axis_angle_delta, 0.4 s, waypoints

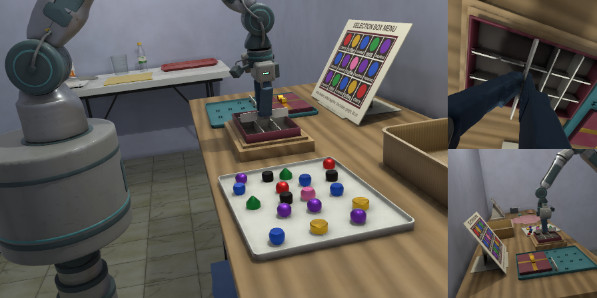R 539 -160 80, 2 4 -100, 32 95 4, 1. Base. Camera -7 -1086 376, 39 86 -33, 89 -44 -11

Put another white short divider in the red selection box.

position: 0.0 0.1 -0.6; rotation: -0.45 0.89 0.00 0.6; gripper: 0.0
base: 0.0 0.0 0.0
